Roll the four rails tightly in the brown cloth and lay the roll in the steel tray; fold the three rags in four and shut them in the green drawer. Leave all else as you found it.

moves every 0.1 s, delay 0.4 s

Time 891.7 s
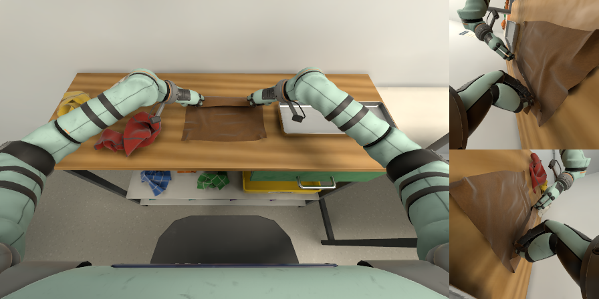C562 R527618355497586550400493506000t514535603i518547605m504547604e599586279 L472618355502586550400506493000t514463602i518452605m503454603e396582282 E500555

hold
hold
R502500499 L498499499
R504500499t500506498i499493498m500499500 L496499499t500495498i500506498m500501500
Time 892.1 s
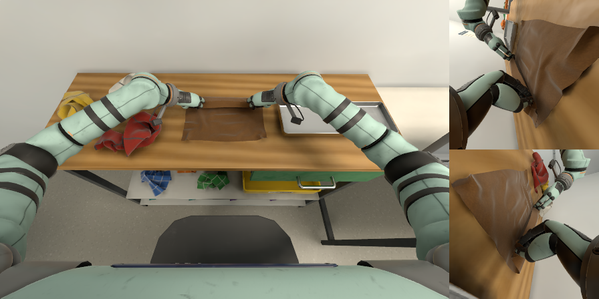C561 R527619355497586550400493506000t514535603i518548605m504547604e599587279 L472620355502586551400506493000t514463602i518452605m503454603e396583282 E500555

R506499498t499496500i499501499m500504500 L495498499t499505501i500499500m500494501
R506498497t498493502i499502500m499504501 L494497497t499509502i500498500m500495501
R504494495t498485502i500508500m499509501 L496493495t499516502i500491500m500490501
R502490492t499492501i500504500m500503501 L499489492t500508502i500496501m500497501
R501488491t500490500i500507500m500507500 L499488491t500509501i500492501m500493501
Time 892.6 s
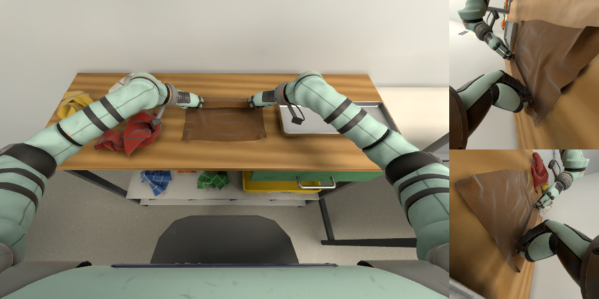C561 R528619355497586550400493506000t514536603i518549606m504547604e599587278 L472620355502586551400507494000t514463602i518451605m503454604e396583282 E500555

R501488491t500498500i500501500m500501500 L499489491t500503500i500497500m500498500
R500488492t500494500i500506500m500506500 L499489492t500507500i500494500m500494500
R500489492 L499489493t500505500
R500493495m500504500 L500493495
